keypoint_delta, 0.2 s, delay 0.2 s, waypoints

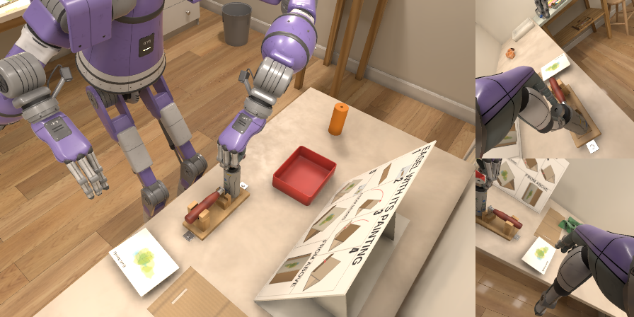R -305 594 506, 0 100 0, 72 0 -69, 96, tips 15 -12 123, 21 106 124, 4 106 125, -13 107 122. L 2 658 599, 0 100 0, 69 0 73, 12, tips 15 -28 125, 15 -68 125, 6 -43 74, -10 -40 66. Base. Camera 803, 1 74 68, 100 -2 0

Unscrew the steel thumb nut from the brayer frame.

R500500500 L499500500499500494500500505t501500500i500507500m500500500r500500500 B500500500
